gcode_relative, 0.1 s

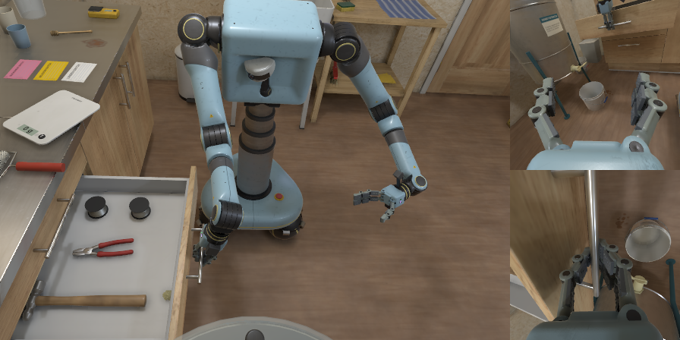R 615 -201 614, 1 -34 -94, 0 94 -34, 5. L 444 350 646, 47 -88 -7, -86 -43 -27, 104. Camera 1147 -126 1550, -69 8 -72, 3 100 8

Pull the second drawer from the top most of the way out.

T1 G91 G1 X0.1 Y0.2 Z0.0 A0.0 B0.0 C0.0 S0.2
T2 G91 G1 X-0.1 Y0.1 Z0.0
